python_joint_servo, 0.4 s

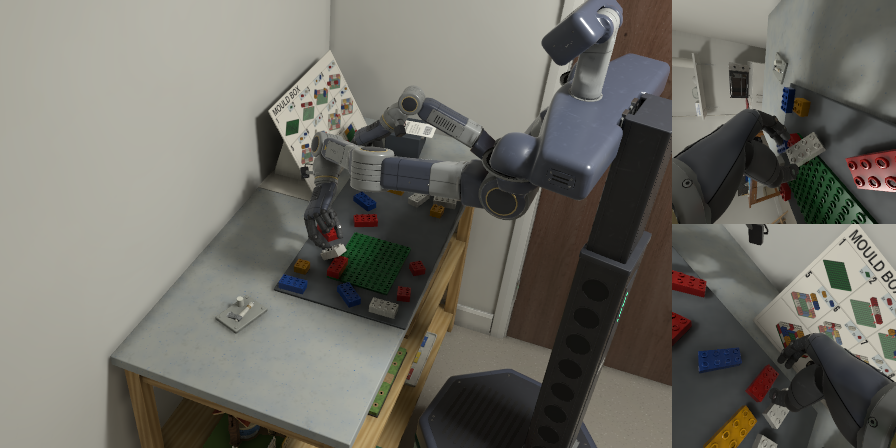R joints 11 40 -25 75 26 -75 -14, 612 -109 82, 0 0 -100, 87 50 0, 40, tips 15 20 125, 24 74 126, 7 74 125, -10 40 66, -21 39 60. L joints 6 80 -111 38 79 -115 99, 503 223 77, -62 6 -78, -13 -99 2, 39, tips 15 -20 125, 23 -73 125, 7 -74 125, -10 -40 66, -22 -39 59. Torso joints 604. Base. Camera -300 1441 1269, 43 -66 -62, -83 -56 3
right.servo_j([0.199, 0.706, -0.444, 1.304, 0.461, -1.315, -0.251])
right.gripper.move(0.040)
right.move_thumb(0.015, 0.020, 0.125)
right.move_index(0.024, 0.074, 0.126)
right.move_middle(0.007, 0.074, 0.125)
right.move_ring(-0.010, 0.040, 0.066)
right.move_little(-0.021, 0.039, 0.060)
left.servo_j([0.108, 1.403, -1.942, 0.657, 1.385, -2.013, 1.732])
left.gripper.move(0.039)
left.move_thumb(0.015, -0.020, 0.125)
left.move_index(0.023, -0.073, 0.125)
left.move_middle(0.007, -0.074, 0.125)
left.move_ring(-0.010, -0.040, 0.066)
left.move_little(-0.022, -0.039, 0.059)
torso.move(0.604)
base.move(0.000, 0.000, 0.000)

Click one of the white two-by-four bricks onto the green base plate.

right.servo_j([0.199, 0.705, -0.443, 1.304, 0.461, -1.315, -0.252])
right.move_thumb(0.015, 0.019, 0.125)
right.move_index(0.024, 0.075, 0.126)
right.move_little(-0.021, 0.039, 0.059)
left.servo_j([0.052, 1.372, -2.006, 0.550, 1.430, -1.994, 1.705])
left.move_thumb(0.015, -0.019, 0.125)
left.move_middle(0.007, -0.073, 0.125)
left.move_little(-0.021, -0.039, 0.059)
